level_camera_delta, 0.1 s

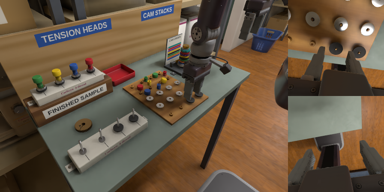R 423 243 718, 0 100 0, 74 0 67, 94. L 181 399 527, 0 100 -1, 75 0 66, 45. Base. Camera 454, 0 62 78, 100 -1 0

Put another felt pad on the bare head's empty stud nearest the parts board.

R500500500 L500503500 B500500500
